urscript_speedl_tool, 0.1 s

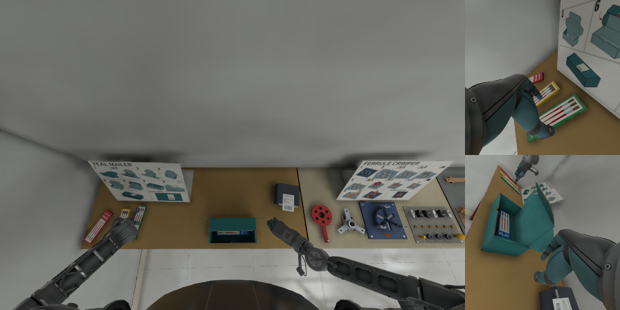R 198 817 -42, -7 94 32, -83 -24 51, 16, tips 15 25 124, 15 69 126, 6 43 74, -10 40 66. L -521 871 -29, 1 100 0, 99 -1 -14, 44, tips 15 -7 124, 15 -86 125, 6 -44 74, -10 -40 66. Base. Head 0 69. Camera 1695, 0 93 36, 100 0 0

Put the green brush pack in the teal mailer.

speedl(in_tool([0.000, 0.000, 0.000, 0.00, 0.00, 0.00]), a=5) # right
rq_move(212) # right
set_thumb([0.000, 0.000, 0.000]) # right
set_index([0.000, 0.000, 0.000]) # right
set_middle([0.000, 0.000, 0.000]) # right
set_ring([0.000, 0.000, 0.000]) # right
speedl(in_tool([-0.001, -0.004, 0.071, 0.00, 0.00, 0.00]), a=5) # left
rq_move(139) # left
set_thumb([0.000, 0.000, 0.000]) # left
set_index([0.000, 0.000, 0.000]) # left
set_middle([0.000, 0.000, 0.000]) # left
set_ring([0.000, 0.000, 0.000]) # left
set_base([0.000, 0.000, 0.00])
set_head([0.00, 0.00])
